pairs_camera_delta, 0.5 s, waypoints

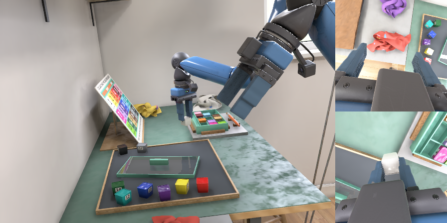R 72 20 1285, 9 96 25, 80 -22 55, 31. L 120 -16 583, -56 81 16, -7 -25 97, 94. Camera 457, -10 -96 -25

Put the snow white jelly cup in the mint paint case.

R: position x=+54 y=-14 z=+33 rotation rx=+2.7 ry=+24.2 rz=+6.2 grip=-10
